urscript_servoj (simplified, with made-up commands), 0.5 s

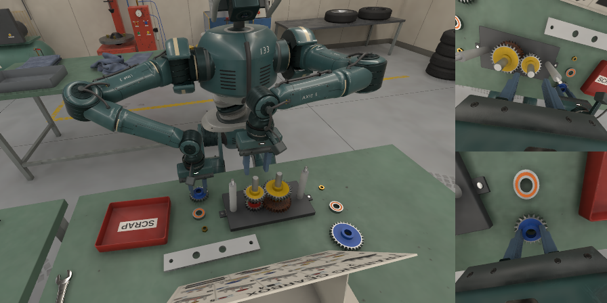R joints 93 56 -126 131 -112 65 79, 306 -219 830, 0 -1 -100, 1 -100 1, 34. L joints 96 8 -94 93 96 -85 -96, 406 -47 985, 0 -2 -100, 0 -100 2, 47. Torso joints 401. Base. Camera 873 -216 1443, -77 14 -62, 21 98 -3
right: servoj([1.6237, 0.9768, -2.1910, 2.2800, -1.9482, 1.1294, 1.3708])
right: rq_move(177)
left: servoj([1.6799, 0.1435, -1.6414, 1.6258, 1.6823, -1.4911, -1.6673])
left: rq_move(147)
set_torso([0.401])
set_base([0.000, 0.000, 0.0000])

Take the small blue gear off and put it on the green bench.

right: servoj([1.6206, 0.9757, -2.1904, 2.2783, -1.9500, 1.1284, 1.3719])
right: rq_move(147)
left: servoj([1.6577, 0.1422, -1.6560, 1.6255, 1.6597, -1.4744, -1.6661])
